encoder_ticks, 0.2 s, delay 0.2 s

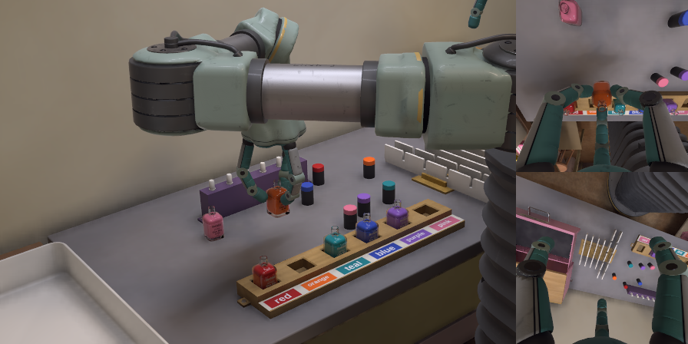R joints 108 32 -80 107 -117 131 121, 433 -130 300, 0 0 -100, 0 100 0, 142, tips 0 -82 147, 71 41 147, -71 41 147. L joints 95 62 -98 114 -122 103 -29, 437 325 109, 0 0 -100, 66 -75 0, 28, tips 0 22 146, 19 -12 146, -18 -11 145. Torso joints 310. Base. Camera -531 749 616, 85 -34 -41, -40 -91 -6
3278,2415,1141,3261,720,3538,3424,142,0,-82,147,71,41,147,-71,41,147,3128,2752,935,3348,660,3225,1720,28,0,22,146,19,-12,146,-18,-11,145,310,0,0,2048

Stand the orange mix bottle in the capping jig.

3278,2415,1140,3260,720,3538,3422,142,0,-82,147,71,41,147,-71,41,147,3107,2850,938,3528,628,3224,1810,13,0,13,142,8,-3,140,-10,-6,141,310,0,0,2048
